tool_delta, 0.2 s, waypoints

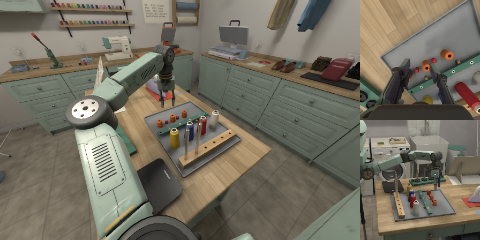R -68 359 579, 0 100 6, 100 0 3, 46. Base. Head -24 40. Camera 1356, 0 64 77, 100 0 0

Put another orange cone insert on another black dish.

R510561519499496529500 B500500500 E501500
